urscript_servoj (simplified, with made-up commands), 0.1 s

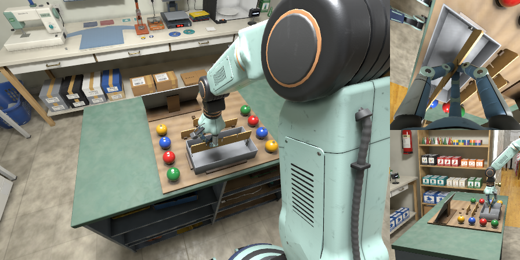R joints -1 20 111 -1 44 1, 428 5 968, -5 -1 -100, 100 0 -5, 0, tips 0 -10 147, 6 5 146, -6 4 146. Torso joints 289. Base. Camera 45 187 1536, 62 -19 -76, -30 -95 0
servoj([-0.0150, 0.3466, 1.9454, -0.0112, 0.7724, 0.0211])
rq_move(254)
set_thumb([0.000, -0.010, 0.147])
set_index([0.006, 0.005, 0.146])
set_middle([-0.006, 0.004, 0.146])
set_torso([0.289])
set_base([0.000, 0.000, 0.0000])

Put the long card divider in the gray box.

servoj([-0.0150, 0.3551, 1.9495, -0.0116, 0.7586, 0.0216])
rq_move(255)
set_thumb([0.000, 0.002, 0.141])
set_index([-0.006, -0.003, 0.138])
set_middle([0.006, -0.004, 0.137])
